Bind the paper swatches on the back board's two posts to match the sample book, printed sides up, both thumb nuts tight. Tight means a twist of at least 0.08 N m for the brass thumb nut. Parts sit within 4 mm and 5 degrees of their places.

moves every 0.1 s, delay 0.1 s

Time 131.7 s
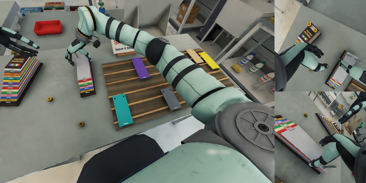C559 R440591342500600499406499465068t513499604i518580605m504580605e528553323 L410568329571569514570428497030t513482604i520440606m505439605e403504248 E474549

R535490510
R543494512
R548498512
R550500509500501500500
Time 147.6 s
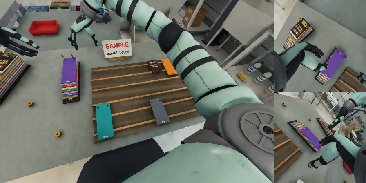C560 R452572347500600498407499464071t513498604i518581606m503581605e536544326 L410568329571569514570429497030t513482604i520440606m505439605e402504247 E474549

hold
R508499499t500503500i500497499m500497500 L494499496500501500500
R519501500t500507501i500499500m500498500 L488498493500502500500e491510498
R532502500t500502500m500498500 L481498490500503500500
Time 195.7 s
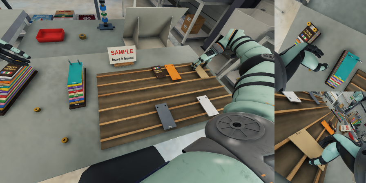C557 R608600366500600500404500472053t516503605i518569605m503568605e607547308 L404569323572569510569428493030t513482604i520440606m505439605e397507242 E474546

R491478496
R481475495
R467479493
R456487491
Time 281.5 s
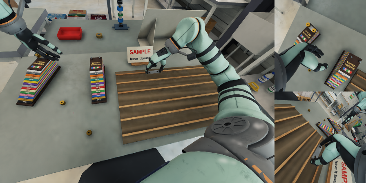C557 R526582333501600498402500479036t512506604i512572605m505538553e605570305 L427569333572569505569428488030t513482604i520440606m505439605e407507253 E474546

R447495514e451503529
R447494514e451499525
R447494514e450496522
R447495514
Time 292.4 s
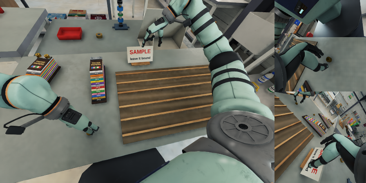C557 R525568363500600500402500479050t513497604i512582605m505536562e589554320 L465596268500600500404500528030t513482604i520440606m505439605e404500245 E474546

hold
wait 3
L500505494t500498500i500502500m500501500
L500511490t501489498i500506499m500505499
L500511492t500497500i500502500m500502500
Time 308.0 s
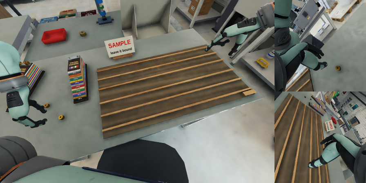C561 R578567332501600499405501531050t513497604i512582605m505536562e620555266 L418579271500600501467500594021t513476604i520442605m505443605e371526236 E509549

R448499506500494500500 L498490502500454500500e501521467
R448499506500495500500 L498492505500455500500e502523468
R448498505501495501500 L497497507500457499500e505520472
R448498506501495501500 L497514507500469499500e505508481
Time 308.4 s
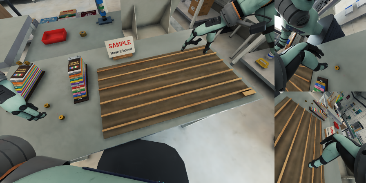C561 R551567335501600500402501521050t513497604i512582605m505536562e606557279 L417575274500600500410500543025t513480604i520442605m505442605e372537217 E509549

R449499507500495501500 L497529507500483500500e502494492
R449499506500494501500 L498534505500493500500e500485502
R449499506501494501500 L499533502501498500500e500482508
R449499506501495501500 L500527500e499484510
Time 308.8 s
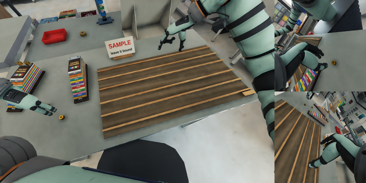C561 R531567338501600499401501514050t513497604i512582605m505536562e594556287 L416586277501600499402501520025t513480604i520442605m505442605e373534216 E509549

R449498506501495501500 L501519498e499488510
R449498506501495500500 L501509497
R449499506501495500500
R452498505501495501500
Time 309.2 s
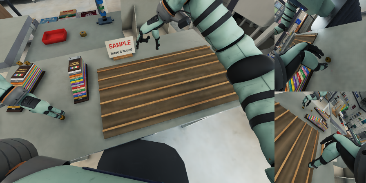C561 R504567341501600499400501504050t513497604i512582605m505536562e570551295 L416595277500600500402500520025t513480604i520442605m505442605e373529218 E509549

R456498505501496501500
R468499504501497501500
R480499502501498501500
R491498501 L501498499
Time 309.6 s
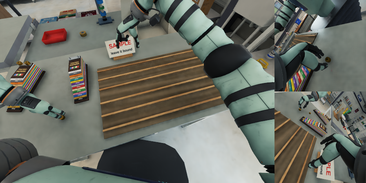C561 R487567344501600500400501498050t513497604i512582605m505536562e555546295 L416595277500600500402500520025t513480604i520442605m505442605e373529218 E509549

R499498500
hold
hold
hold
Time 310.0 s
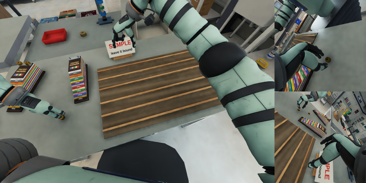C561 R485567344500600500400500498050t513497604i512582605m505536562e554546295 L416595277500600500402500520025t513480604i520442605m505442605e373529218 E509549

hold
R502498498
R503498498e498503500
R503498498
R502499498
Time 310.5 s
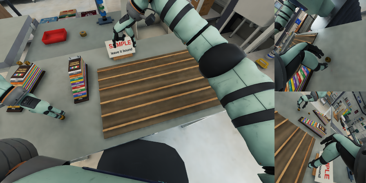C561 R486567344500600500400500498050t513497604i512582605m505536562e554547295 L416595277500600500402500520025t513480604i520442605m505442605e373529218 E509549

hold
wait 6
L502498499
hold
hold
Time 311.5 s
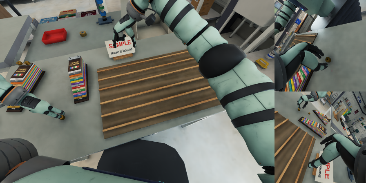C561 R486567344500600500400500498050t513497604i512582605m505536562e555547295 L416595277500600500402500520025t513480604i520442605m505442605e373529218 E509549

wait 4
L502505495e500494503
L504511493e500491505
L503510495e500494507
L501508497
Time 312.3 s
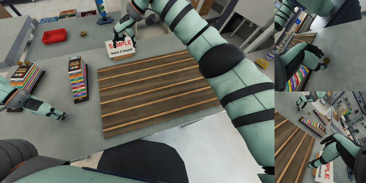C561 R486567344500600500400500498050t513497604i512582605m505536562e555547295 L417598276500600500402500520025t513480604i520442605m505442605e373527219 E509549

L501506499
L501504499
hold
hold
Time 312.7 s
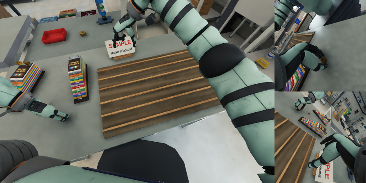C561 R486567344500600500400500498050t513497604i512582605m505536562e555547295 L417601275500600500402500520025t513480604i520442605m505442605e373526220 E509549

hold
Lt500496500i500504500m500504500
hold
Lt500496500i500504500m500504500
Lt500496500i500504500m500504500
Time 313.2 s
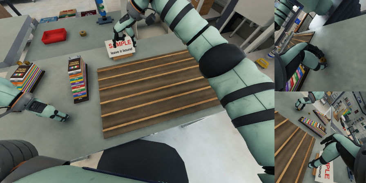C561 R486567344500600500400500498050t513497604i512582605m505536562e555547295 L417601275500600500402500520020t513477604i520445605m505444605e373526221 E509549

Lm500504500
Lt500497500
Lt501491497i499505498m500504498
Lt502478491i498510496m500510495
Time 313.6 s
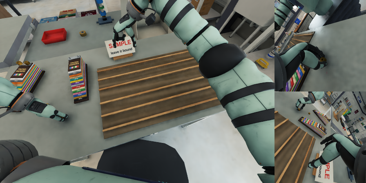C561 R486567344500600500400500498050t513497604i512582605m505536562e555547295 L417601275500600500402500520013t513474604i520449605m505448605e373526221 E509549

Lt503471486i497514494m499514493
Lt502476489i498511495m499512494
Lt501483494i499509497m499510496
Lt501484494
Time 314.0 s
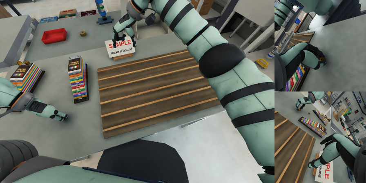C561 R486567344500600500400500498050t513497604i512582605m505536562e555547295 L417601275500600500402500520008t514470603i519450604m505449605e373526221 E509549

Lt500485494i499508497m500509496
Lt500487495i499507498m500508497
Lt500488496i499506498m500507497
Lt500490497i499505499m500506498
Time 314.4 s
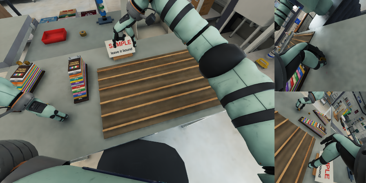C561 R486567344500600500400500498050t513497604i512582605m505536562e555547295 L417601275500600500402500520009t513471603i520450604m505449605e373526221 E509549

Lt500491497
Li499504499
Lm500505498
Lt499492498
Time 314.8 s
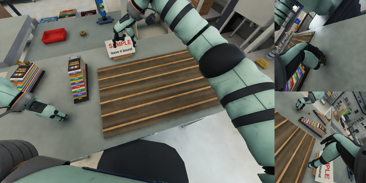C561 R486567344500600500400500498050t513497604i512582605m505536562e555547295 L417601275500600500402500520010t513472604i520450605m505449605e373526221 E509549

hold
Lt500491497
Lt500489497m500506498
Lt500490497
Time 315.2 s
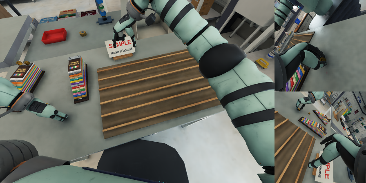C561 R486567344500600500400500498050t513497604i512582605m505536562e555547295 L417601275500600500402500520010t513473604i520451605m505449605e373526221 E509549

hold
hold
L500491499t500492498
L500481500
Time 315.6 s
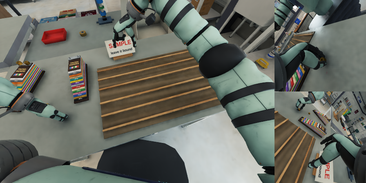C561 R486567344500600500400500498050t513497604i512582605m505536562e555547295 L417601275500600500402500520010t513472604i520451605m505449605e373526221 E509549

L501469500i500503499
L502459501500499500500t500491497e502502490
L502454506500496500500e501504495
L502454515500492500500e499502504
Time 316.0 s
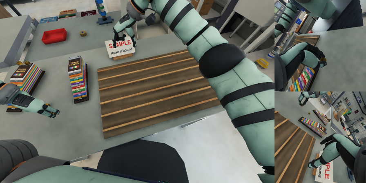C561 R486567344500600500400500498050t513497604i512582605m505536562e555547295 L417584277500600501402500518010t513473604i520451605m505449605e374527215 E509549

L503466529499484500500e496500517
L504480543499478500500e493498527
L504490549500476500500t501490497i499504499m499506497e494496532
L504496550501475500500t501489497m499507497
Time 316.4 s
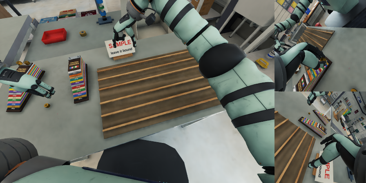C561 R486567344500600500400500498050t513497604i512582605m505536562e555547295 L418574294500600499401499488010t513473604i520451605m505449605e372526225 E509549

L505498550501475500500
L505498550502476500500
L505498551502476500500
L505498551501475500500t500491498m500506498
